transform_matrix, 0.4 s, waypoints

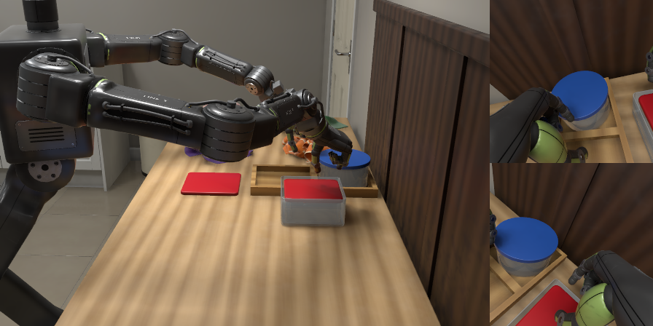R 656 -63 119, 4 26 -97, 100 1 5, 27, tips 16 18 124, 16 75 125, 6 43 73, -10 40 65, -21 39 59. L 653 100 117, 6 -28 -96, -100 -3 -5, 26, tips 15 -18 124, 16 -74 125, 6 -44 73, -10 -40 65, -21 -39 59. Base. Camera 159 -1147 591, 23 90 -37, 97 -25 0
right matrix: -0.023 0.999 0.041 0.656 0.967 0.012 0.256 -0.063 0.255 0.045 -0.966 0.119; gripper: 0.027; thumb: 0.016 0.018 0.124; index: 0.016 0.075 0.125; middle: 0.006 0.043 0.073; ring: -0.010 0.040 0.065; little: -0.021 0.039 0.059
left matrix: 0.011 -0.998 0.056 0.653 -0.961 -0.026 -0.277 0.100 0.278 -0.050 -0.959 0.117; gripper: 0.026; thumb: 0.015 -0.018 0.124; index: 0.016 -0.074 0.125; middle: 0.006 -0.044 0.073; ring: -0.010 -0.040 0.065; little: -0.021 -0.039 0.059
base: 0.000 0.000 0.000

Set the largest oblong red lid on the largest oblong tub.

right matrix: 0.090 0.994 0.062 0.555 0.959 -0.103 0.262 -0.012 0.267 0.036 -0.963 0.120; gripper: 0.032; thumb: 0.015 0.015 0.124; index: 0.015 0.080 0.125; middle: 0.006 0.043 0.074; ring: -0.010 0.040 0.066; little: -0.021 0.039 0.060
left matrix: -0.100 -0.995 0.009 0.570 -0.956 0.094 -0.277 0.156 0.275 -0.037 -0.961 0.118; gripper: 0.032; thumb: 0.015 -0.014 0.124; index: 0.015 -0.079 0.126; middle: 0.006 -0.044 0.074; ring: -0.010 -0.040 0.066
